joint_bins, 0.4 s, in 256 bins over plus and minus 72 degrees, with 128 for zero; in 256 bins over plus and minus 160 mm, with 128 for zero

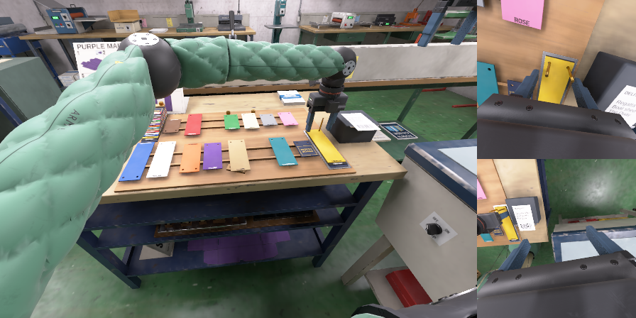R joints 0 113 14 92 114 -102 7, 599 -718 308, 0 0 -100, 0 -100 0, 110. L joints 104 -16 -96 71 106 -84 78, 643 -447 46, 0 0 -100, -13 -99 0, 66. Torso joints 472. Camera 143 -29 400, 74 -18 -65, -24 -97 -1

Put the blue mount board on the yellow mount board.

128 128 128 128 128 128 128 255 131 137 132 139 129 125 109 154 128
